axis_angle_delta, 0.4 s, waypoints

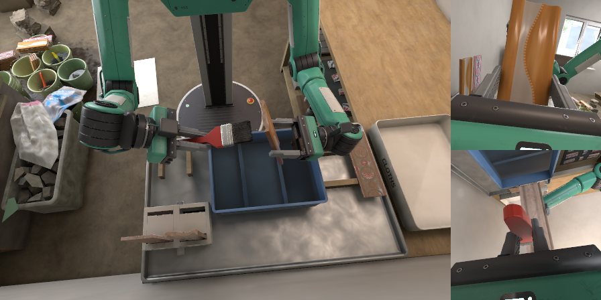R 582 -33 1087, -2 85 -53, -100 -1 2, 19. L 562 134 1040, 1 -97 24, -100 -1 0, 75. Base. Camera 815 12 1570, -40 0 -92, 7 100 -3

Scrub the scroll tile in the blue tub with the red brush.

right position: -0.8 -7.4 -2.3; rotation: -0.44 -0.73 0.53 11.3; gripper: 0.0
left position: 0.1 0.0 -1.4; rotation: 1.00 -0.01 0.00 6.3; gripper: 6.4
base: 0.0 0.0 0.0
